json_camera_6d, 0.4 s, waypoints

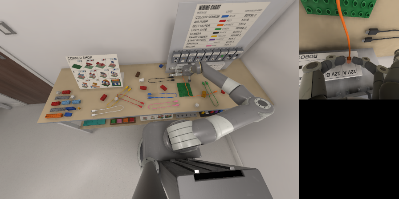R 317 -273 998, -20 -14 97, -98 4 -20, 17, tips 0 -22 157, 30 126 155, 0 18 159, -30 126 155. Base. Head -4 62. Camera 825, 0 -47 -88
{"arm": {"position": [0.317, -0.273, 0.998], "rotation": [0.014, 0.989, 0.146, -0.979, 0.043, -0.201], "gripper": 0.017, "thumb": [0.000, -0.022, 0.157], "index": [0.030, 0.126, 0.155], "middle": [0.000, 0.018, 0.159], "ring": [-0.030, 0.126, 0.155]}, "base": [0.000, 0.000, 0.000], "head": [-0.070, 1.081]}

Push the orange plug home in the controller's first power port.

{"arm": {"position": [0.315, -0.260, 0.995], "rotation": [-0.086, 0.931, 0.356, -0.971, 0.002, -0.239], "gripper": 0.018, "thumb": [0.000, -0.022, 0.158], "index": [0.030, 0.125, 0.156], "middle": [0.000, 0.019, 0.159], "ring": [-0.030, 0.125, 0.156]}, "base": [0.000, 0.000, 0.000], "head": [-0.068, 1.081]}
